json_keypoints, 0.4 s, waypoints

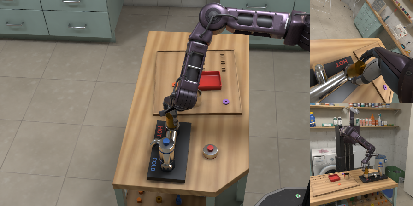R 501 -290 106, 0 0 -100, 0 -100 0, 56, tips 13 5 105, 20 74 105, 5 74 106, -8 34 56, -18 33 50. Base. Camera 885 755 1319, -21 -67 -72, -93 35 -6
{"arm": {"points": [501.2, -290.8, 226.4, 500.8, -252.3, 106.5, 501.1, -328.4, 106.2], "thumb": [12.6, 5.1, 104.7], "index": [19.6, 73.6, 105.4], "middle": [5.4, 74.1, 105.6], "ring": [-8.4, 34.0, 55.7], "little": [-17.9, 33.2, 50.2]}, "base": [0.0, 0.0, 0.000]}

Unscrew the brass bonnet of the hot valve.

{"arm": {"points": [501.6, -290.4, 226.2, 500.9, -257.0, 106.3, 501.4, -322.9, 106.1], "thumb": [12.6, 10.3, 104.7], "index": [19.6, 67.0, 105.4], "middle": [5.4, 67.0, 105.6], "ring": [-8.5, 33.6, 56.1], "little": [-18.2, 33.2, 49.8]}, "base": [0.0, 0.1, 0.000]}
